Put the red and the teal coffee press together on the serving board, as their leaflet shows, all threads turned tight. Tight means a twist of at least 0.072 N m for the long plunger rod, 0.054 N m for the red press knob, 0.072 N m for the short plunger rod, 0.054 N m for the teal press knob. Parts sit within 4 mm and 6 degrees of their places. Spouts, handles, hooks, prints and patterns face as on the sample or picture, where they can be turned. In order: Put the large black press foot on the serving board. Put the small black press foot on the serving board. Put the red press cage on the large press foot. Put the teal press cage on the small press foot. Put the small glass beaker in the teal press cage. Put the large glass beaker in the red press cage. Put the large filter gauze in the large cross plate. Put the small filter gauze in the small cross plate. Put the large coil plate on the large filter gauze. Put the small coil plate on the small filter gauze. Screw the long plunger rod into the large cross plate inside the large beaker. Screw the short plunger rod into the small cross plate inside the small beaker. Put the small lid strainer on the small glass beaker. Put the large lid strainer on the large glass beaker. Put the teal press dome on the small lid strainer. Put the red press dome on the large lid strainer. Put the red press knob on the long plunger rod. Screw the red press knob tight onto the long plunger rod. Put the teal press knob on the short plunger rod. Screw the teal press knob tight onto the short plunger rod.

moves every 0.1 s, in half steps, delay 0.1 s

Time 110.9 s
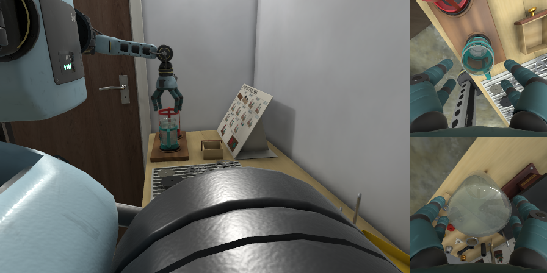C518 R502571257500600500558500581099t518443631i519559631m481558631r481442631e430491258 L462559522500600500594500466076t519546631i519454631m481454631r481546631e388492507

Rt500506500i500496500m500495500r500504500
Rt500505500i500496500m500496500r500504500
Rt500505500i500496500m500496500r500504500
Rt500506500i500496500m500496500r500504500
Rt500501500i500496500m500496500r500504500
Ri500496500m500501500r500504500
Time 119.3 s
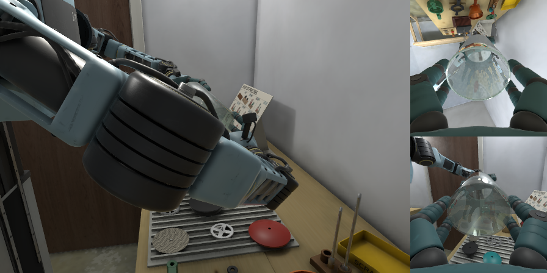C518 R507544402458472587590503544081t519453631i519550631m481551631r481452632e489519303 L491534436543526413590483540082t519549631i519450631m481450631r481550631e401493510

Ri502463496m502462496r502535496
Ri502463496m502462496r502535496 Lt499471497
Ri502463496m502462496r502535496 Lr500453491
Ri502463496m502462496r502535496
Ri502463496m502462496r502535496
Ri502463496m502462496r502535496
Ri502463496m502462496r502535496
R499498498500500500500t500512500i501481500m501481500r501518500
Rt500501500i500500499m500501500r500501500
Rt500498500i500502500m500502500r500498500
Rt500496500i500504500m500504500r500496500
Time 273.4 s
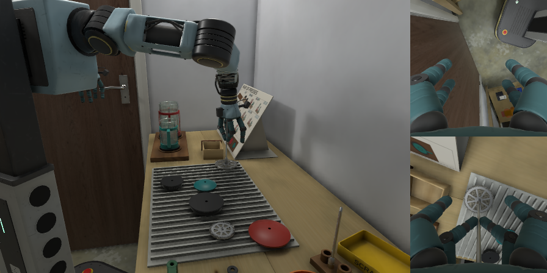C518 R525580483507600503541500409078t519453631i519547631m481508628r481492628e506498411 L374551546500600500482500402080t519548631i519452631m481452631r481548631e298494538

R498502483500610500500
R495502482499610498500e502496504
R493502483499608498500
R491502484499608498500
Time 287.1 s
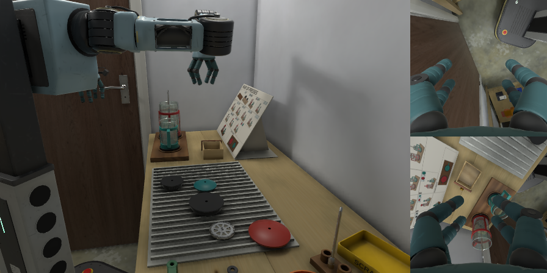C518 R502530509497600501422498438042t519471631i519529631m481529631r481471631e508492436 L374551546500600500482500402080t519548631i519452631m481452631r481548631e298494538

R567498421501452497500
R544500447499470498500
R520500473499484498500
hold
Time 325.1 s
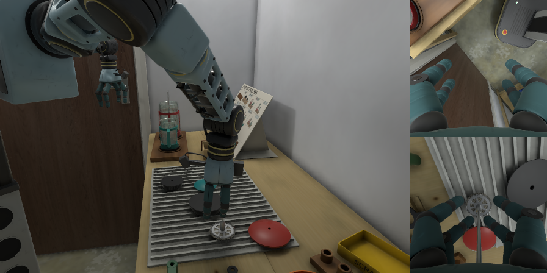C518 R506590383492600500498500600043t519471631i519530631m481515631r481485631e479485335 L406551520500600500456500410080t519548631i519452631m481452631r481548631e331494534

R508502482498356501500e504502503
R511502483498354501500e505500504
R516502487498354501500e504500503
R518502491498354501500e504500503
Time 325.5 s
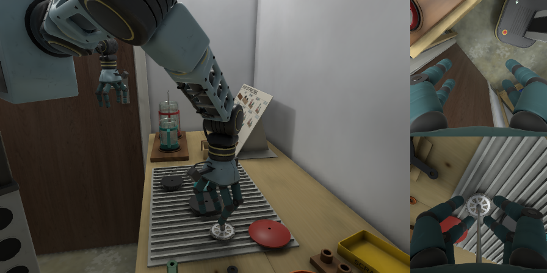C518 R508590380495600494424500565043t519471631i519530631m481515631r481485631e479485335 L406551520500600500456500410080t519548631i519452631m481452631r481548631e331494534

R520502494499356498500
R518502499499356498500
R518502504499356498500
R516502509500354500500
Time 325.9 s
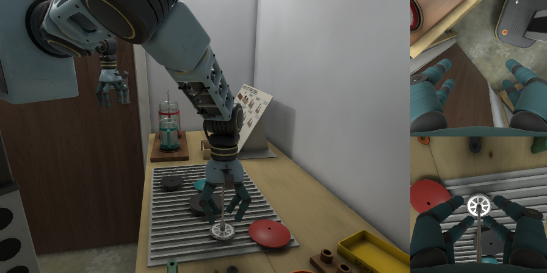C518 R511590379501600492401500485043t519471631i519530631m481515631r481485631e479484335 L406551520500600500456500410080t519548631i519452631m481452631r481548631e331494534

R516504512500354500500
R513502516499354498500e505500504
R508502519499354498500e500504500
R503502519499354498500
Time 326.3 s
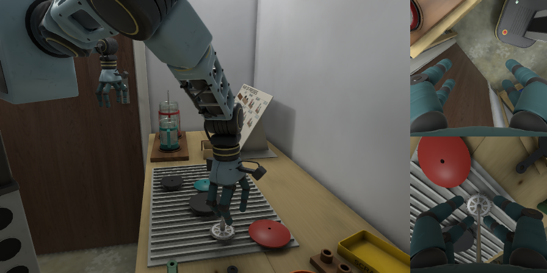C518 R514590381506600496447500415043t519471631i519530631m481515631r481485631e480483336 L406551520500600500456500410080t519548631i519452631m481452631r481548631e331494534

R499502519500354500500
R494502519502356499500
R490502519502356499500
R486504517502356499500
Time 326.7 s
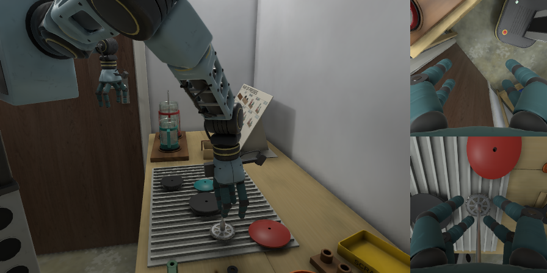C518 R515590384507600502531500405043t519471631i519530631m481515631r481485631e480483336 L406551520500600500456500410080t519548631i519452631m481452631r481548631e331494534

R483502514502354499500
R481502510502354499500e504500503
R478502505502354499500e499504498
R479502502502354499500
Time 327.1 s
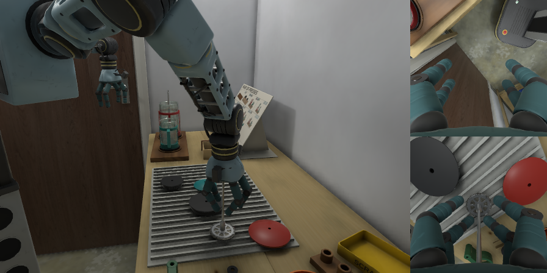C518 R512590387503600507592500461043t519471631i519530631m481515631r481485631e480482337 L406551520500600500456500410080t519548631i519452631m481452631r481548631e331494534

R478504496500356500500
R478504493500364500500
R484502495501402502500
hold
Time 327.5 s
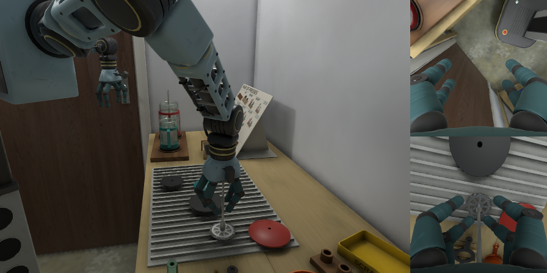C518 R509590387497600507590500544043t519471631i519530631m481515631r481485631e480482337 L406551520500600500456500410080t519548631i519452631m481452631r481548631e331494534

hold
hold
R497502499500498500500
hold
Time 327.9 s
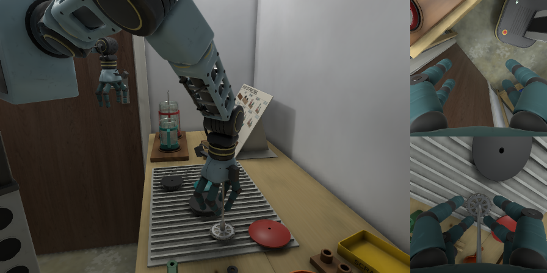C518 R508590387495600506578500563043t519471631i519530631m481515631r481485631e481482337 L406551520500600500456500410080t519548631i519452631m481452631r481548631e331494534

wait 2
Rm500485494r500515494
hold
Rm500486494r500514494
Rm500486493r500514493
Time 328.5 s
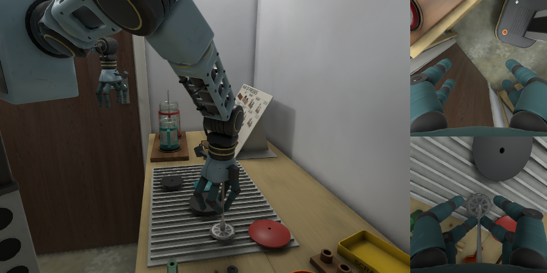C518 R508590387495600506578500563043t519471631i519530631m481509629r481492628e481482337 L406551520500600500456500410080t519548631i519452631m481452631r481548631e331494534

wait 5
R504502503500536500500
R507502505500574500500
R512502505500600500500
R514502504500608500500
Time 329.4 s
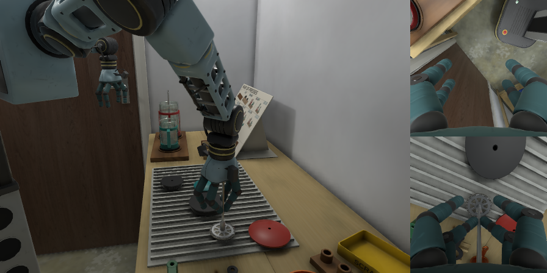C518 R508590387496600507588500548043t519471631i519530631m481509629r481492628e481482337 L406551520500600500456500410080t519548631i519452631m481452631r481548631e331494534

R514502501500610500500e499508498
R515502499502610499500
R516502496502610499500
R514502492500610500500
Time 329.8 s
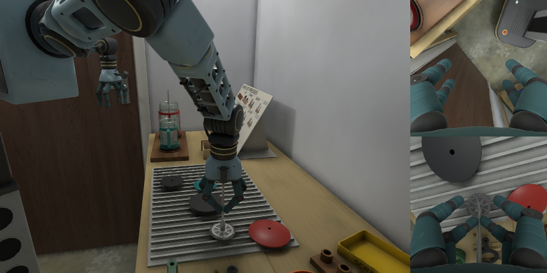C518 R511590388501600508599500486043t519471631i519530631m481509629r481492628e480482337 L406551520500600500456500410080t519548631i519452631m481452631r481548631e331494534

R513504491500612500500
R511502487500612500500
R509502486502610499500
R508502485500610500500e499508498
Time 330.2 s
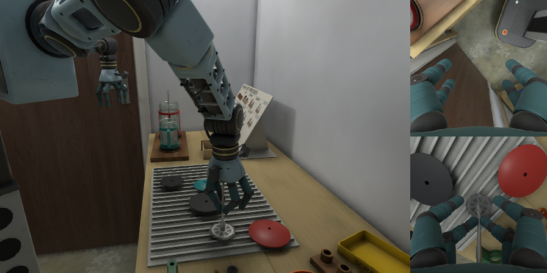C518 R514590386506600506569500428043t519471631i519530631m481509629r481492628e480482337 L406551520500600500456500410080t519548631i519452631m481452631r481548631e331494534

R504502482500610500500e495508496
R502502483500612500500
R499502482499612498500
R497502481499610498500
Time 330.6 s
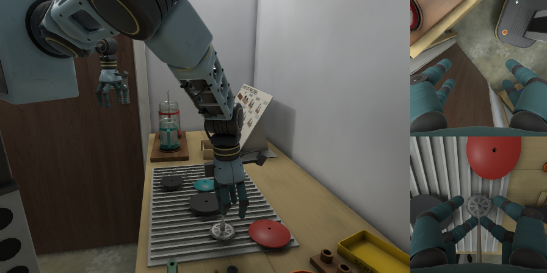C518 R515590384508600501511500401043t519471631i519530631m481509629r481492628e480483336 L406552520500600500456500410080t519548631i519452631m481452631r481548631e331494534

R492502481500610500500
R491504482500610500500
R488504486500612500500
R486502487500610500500
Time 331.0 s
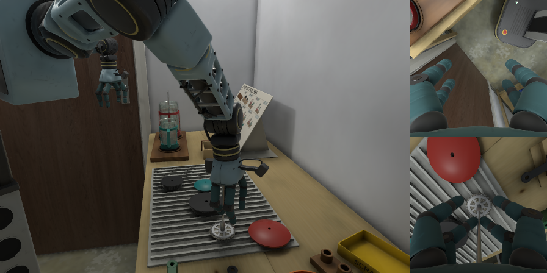C518 R514590381507600496447500415043t519471631i519530631m481509629r481492628e480483336 L406551520500600500456500410080t519548631i519452631m481452631r481548631e331494534

R484502488500610500500e499506498
R482502492500610500500e499508498
R481502494498612501500e499510498
R480502497498612501500e499508498
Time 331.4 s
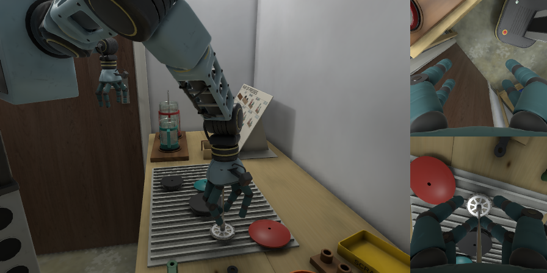C518 R512590379503600493406500465043t519471631i519530631m481509629r481492628e479484336 L406551520500600500456500410080t519548631i519452631m481452631r481548631e331494534

R481502499498610501500
R481502503500610500500
R482502505500610500500
R483502507500610500500
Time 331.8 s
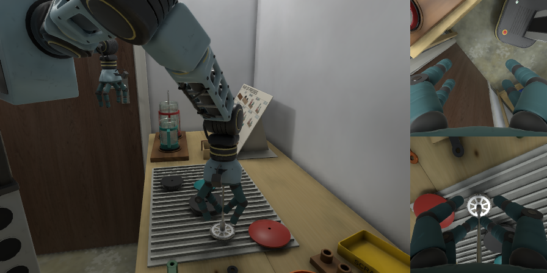C518 R509590379498600492405500530043t519471631i519530631m481509629r481492628e479485335 L406551520500600500456500410080t519548631i519452631m481452631r481548631e331494534

R485502510500610500500
R486502512500612500500
R490502515500612500500e498508496
R492502515501612502500
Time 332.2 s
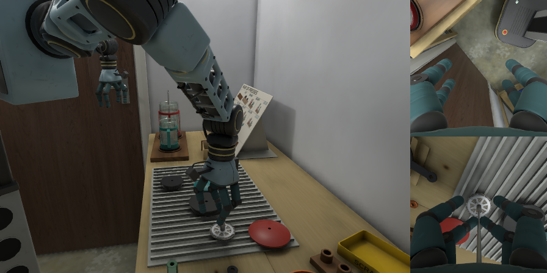C518 R507590380494600495443500582043t519471631i519530631m481509629r481492628e479484335 L406551520500600500456500410080t519548631i519452631m481452631r481548631e331494534

R495502516501610502500
R497502515501604502500
R497502511500574500500
hold
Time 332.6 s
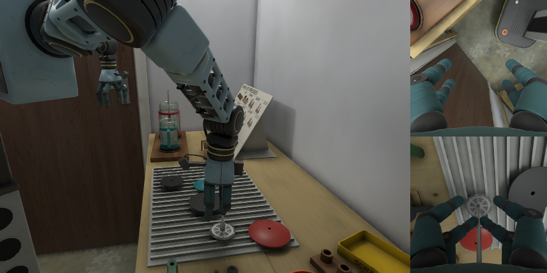C518 R506590383492600500505500600043t519471631i519530631m481509629r481492628e478485335 L406551520500600500456500410080t519548631i519452631m481452631r481548631e331494534

R498502501500514500500
hold
hold
hold
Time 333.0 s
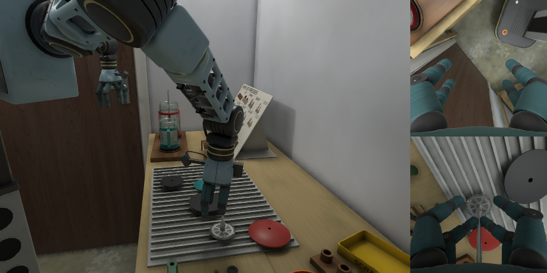C518 R506590384492600502522500598043t519471631i519530631m481509629r481492628e478485335 L406551520500600500456500410080t519548631i519452631m481452631r481548631e331494534

R498492501
R498480501
R501462511
R505448522500498500500
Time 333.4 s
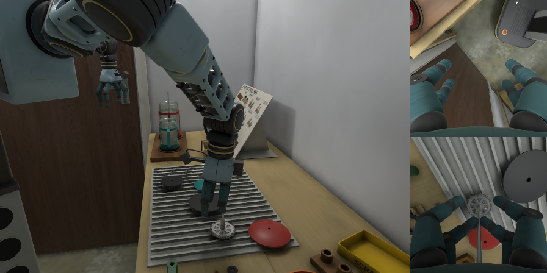C518 R506589384492600502522500598043t519471631i519530631m481509629r481492628e478485335 L406551520500600500456500410080t519548631i519452631m481452631r481548631e331494534

R510438544500494500500
R516434564500490500500
R523438585500486500500
R530446602500484500500
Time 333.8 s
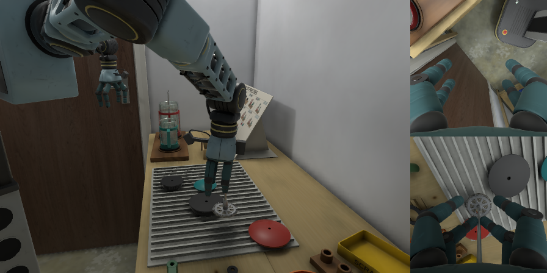C518 R508578392492600501518500598043t519471631i519530631m481509629r481492628e478485335 L406551520500600500456500410080t519548631i519452631m481452631r481548631e331494534

R531456617500482500500
R530464624500480500500
R526470629502480499500
R522472629501480497500
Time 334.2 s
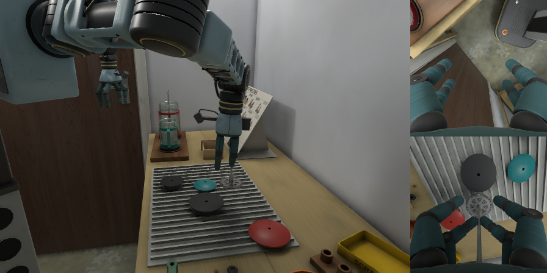C518 R514571412491600500507501600043t519471631i519530631m481509629r481492628e488490344 L406551520500600500456500410080t519548631i519452631m481452631r481548631e331494534

R515472630501478497500e559524602
R507472632501476497500e551520607
R500470632501476497500
R491470632502476499500
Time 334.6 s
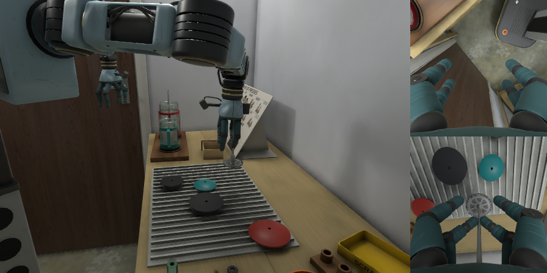C518 R517566435492600499493501600043t519471631i519530631m481509629r481492628e499495362 L406551520500600500456500410080t519548631i519452631m481452631r481548631e331494534

R481470630502476499500
R473470628502476499500
R462470625502476499500
R454470622502474499500
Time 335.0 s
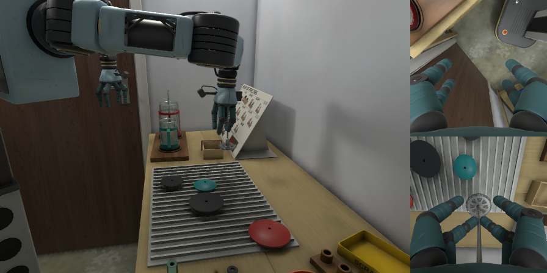C518 R514562458492600498479501598043t519471631i519530631m481509629r481492628e504497382 L406551520500600500456500410080t519548631i519452631m481452631r481548631e330494534

R445470618502474499500
R436470614502476499500
R427470610502476499500e476488608
R421470606502476499500
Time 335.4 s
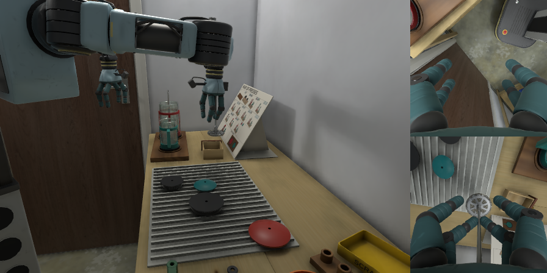C518 R505557479492600496464501593043t519471631i519530631m481509629r481492628e503498402 L406551520500600500456500410080t519548631i519452631m481452631r481548631e330494534

R413472599502478499500
R408472595502478499500
R402472589502478499500
R400474583502480499500
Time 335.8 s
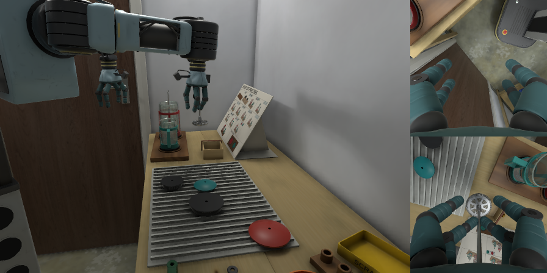C518 R490552497493600495452501588043t519471631i519530631m481509629r481492628e497495420 L406551520500600500456500410080t519548631i519452631m481452631r481548631e330494534

R397478578500480500500
R396482576501482502500
R403490568503484501500
R415500557503486501500
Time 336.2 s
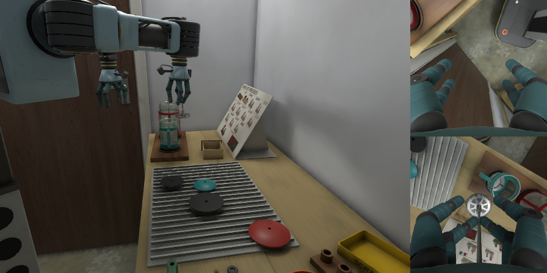C518 R472548511493600494442501581043t519471631i519530631m481509629r481492628e486494436 L406551520500600500456500410080t519548631i519452631m481452631r481548631e330494534

R432508543502490499500
R449512532
R467516520
R482516509503498501500
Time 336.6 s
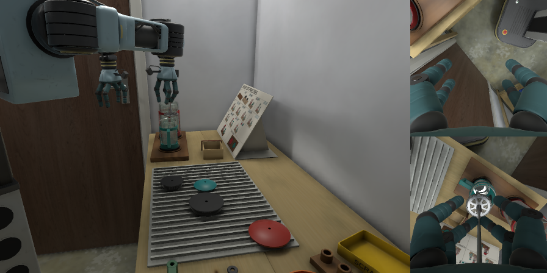C518 R461550520494600494437501578043t519471631i519530631m481509629r481492628e474494446 L405552520500600500456500410080t519548631i519452631m481452631r481548631e330494534

hold
R498504496
R500500496500500500500
hold
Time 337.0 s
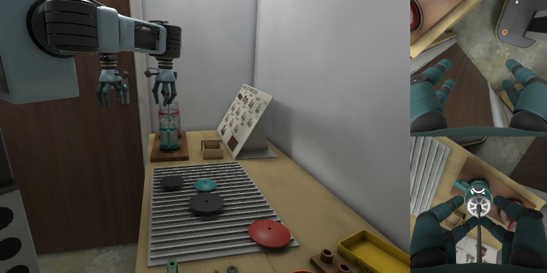C518 R459552521494600495437500577043t519471631i519530631m481509629r481492628e472495447 L406552520500600500456500410080t519548631i519452631m481452631r481548631e330494534

hold
hold
R495502491
R491504487
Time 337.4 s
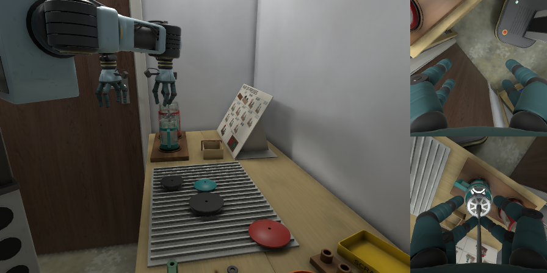C518 R459552521494600494437500578043t519471631i519530631m481509629r481492628e472495447 L405552520500600500456500410080t519548631i519452631m481452631r481548631e330494534

R491508487
R494508489
R496512493
R499514494
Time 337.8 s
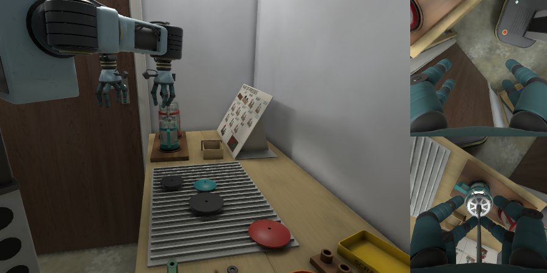C518 R458554519494600494437500578043t519471631i519530631m481509629r481492628e473496446 L406551520500600500456500410080t519548631i519452631m481452631r481548631e330494534

R500510496
hold
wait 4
R502498495
hold
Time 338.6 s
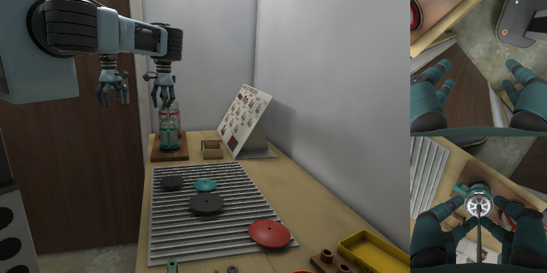C518 R458556519494600494437500578043t519471631i519530631m481509629r481492628e473497446 L406552520500600500456500410080t519548631i519452631m481452631r481548631e330494534

hold
hold
R498498496
R496498497
hold
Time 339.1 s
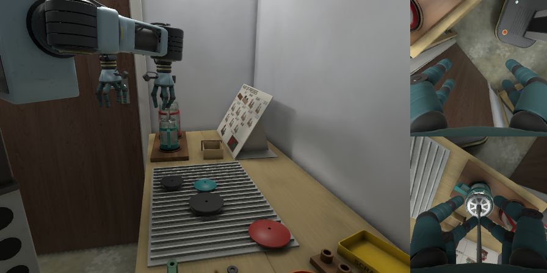C518 R458556519494600494437500578043t519471631i519530631m481509629r481492628e474497446 L406552520500600500456500410080t519548631i519452631m481452631r481548631e330494534

R498500496
R499504498
R501508497
R500514496
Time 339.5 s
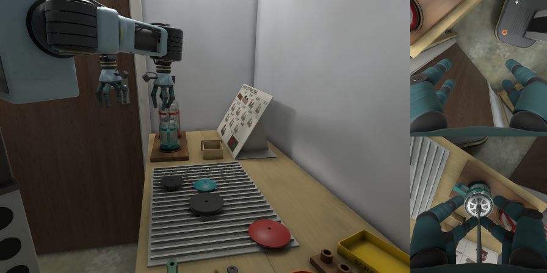C518 R458556519494600494437500578043t519471631i519530631m481509629r481492628e473497446 L406552520500600500456500410080t519548631i519452631m481452631r481548631e330494534

R500522496
R500534496
R501548497
R501560497
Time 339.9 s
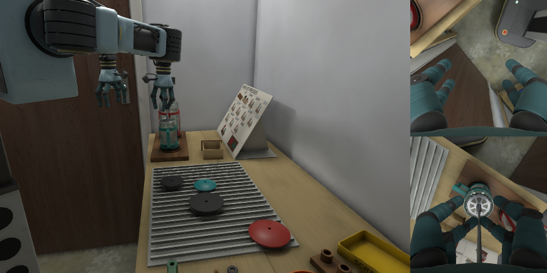C518 R458559519494600495437500578043t519471631i519530631m481509629r481492628e473497446 L405551520500600500456500410080t519548631i519452631m481452631r481548631e330494534

R501552497
R499550494
R499550494
R500550496
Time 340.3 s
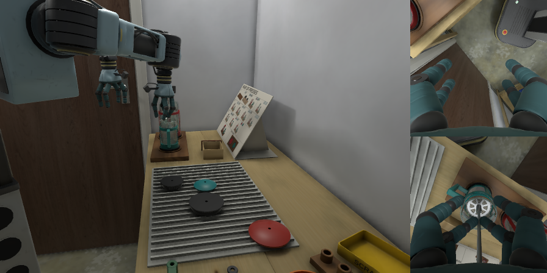C518 R458567519494600495437500578043t519471631i519530631m481509629r481492628e472502446 L405551520500600500456500410080t519548631i519452631m481452631r481548631e330494534

R501548497
R501536497
hold
hold
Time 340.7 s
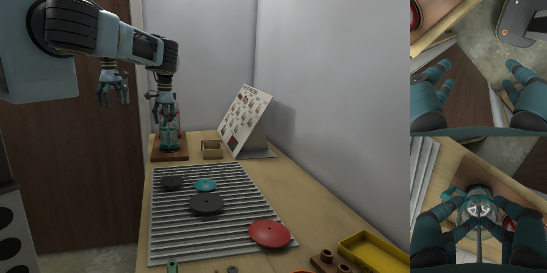C518 R458574519494600495437500578043t519471631i519530631m481509629r481492628e470505447 L405552520500600500456500410080t519548631i519452631m481452631r481548631e330494534

hold
hold
Rm500507499r500493499
Rm500506499r500494499
Rm500506499r500494499
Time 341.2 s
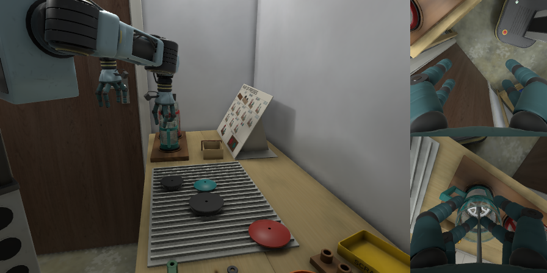C518 R458574519494600495437500578043t519471631i519530631m481511628r481490628e469505447 L405551520500600500456500410080t519548631i519452631m481452631r481548631e330494534

Rm500508500r500494500
Rm500510502r500496502
Rm500512503r500494503
hold
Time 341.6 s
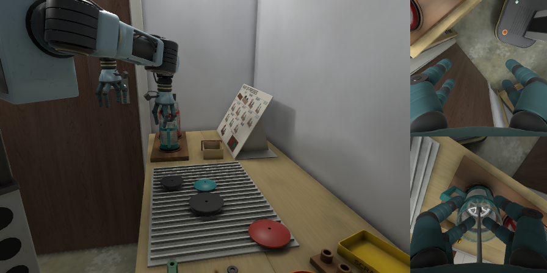C518 R458574519494600495437500578043t519471631i519530631m481514627r481487627e469505447 L405551520500600500456500410080t519548631i519452631m481452631r481548631e330494534

Rm500510504r500493504
Rm500508504r500492504
R498504496r500490504
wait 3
R500470496
R500434496
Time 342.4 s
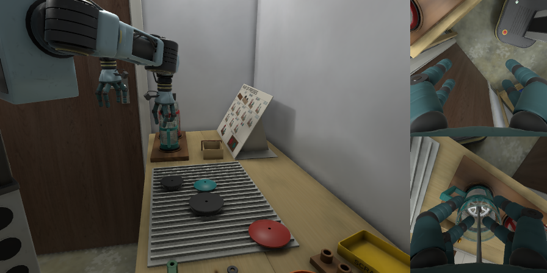C518 R458574519494600495437500578043t519471631i519530631m481514629r481485630e469505447 L405551520500600500456500410080t519548631i519452631m481452631r481548631e330494534

R500404496m500500499r500502498
R500396496m500495499r500505498
R499394494m500495500r500505499
R500400496r500502501
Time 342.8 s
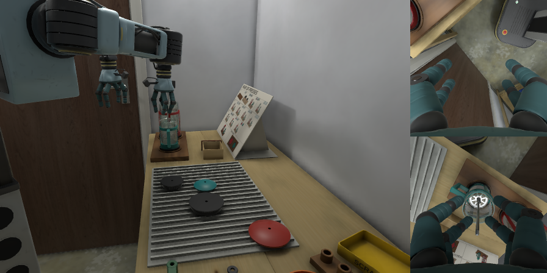C518 R458559519494600495437500578043t519471631i519530631m481517630r481483630e473499446 L406551520500600500456500410080t519548631i519452631m481452631r481548631e330494534

R500430496m500499501
R500464496
hold
hold
